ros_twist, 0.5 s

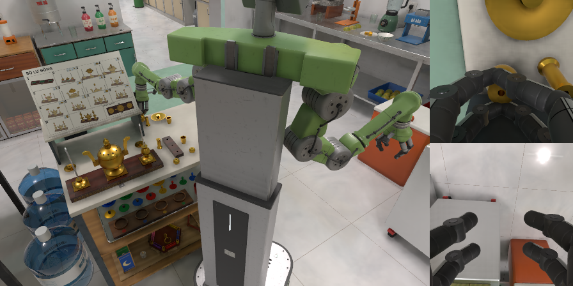R 391 -464 141, 22 -10 -97, 42 91 0, 45, tips 18 -31 147, 18 31 147, -18 30 147, -18 -31 147. L 265 779 51, -16 9 -98, -49 -87 0, 0, tips 20 -2 141, 18 -8 148, -18 -3 146, -18 4 146. Base. Camera -755 -276 901, 69 39 -61, 48 -88 -3

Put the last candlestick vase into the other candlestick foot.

right_twist: {linear: {x: 0.000, y: 0.000, z: 0.000}, angular: {x: 0.00, y: 0.00, z: 0.00}}
right_gripper: {position: 0.046}
right_thumb: {thumb_x: 0.000, thumb_y: 0.000, thumb_z: 0.000}
right_index: {index_x: 0.000, index_y: 0.000, index_z: 0.000}
right_middle: {middle_x: 0.000, middle_y: 0.000, middle_z: 0.000}
right_ring: {ring_x: 0.000, ring_y: 0.000, ring_z: 0.000}
left_twist: {linear: {x: 0.007, y: -0.001, z: 0.000}, angular: {x: -0.02, y: -0.03, z: 0.00}}
left_gripper: {position: 0.000}
left_thumb: {thumb_x: 0.000, thumb_y: 0.000, thumb_z: 0.000}
left_index: {index_x: 0.000, index_y: 0.000, index_z: 0.000}
left_middle: {middle_x: 0.000, middle_y: 0.000, middle_z: 0.000}
left_ring: {ring_x: 0.000, ring_y: 0.000, ring_z: 0.000}
cmd_vel: {linear: {x: 0.000, y: 0.000}, angular: {z: 0.000}}
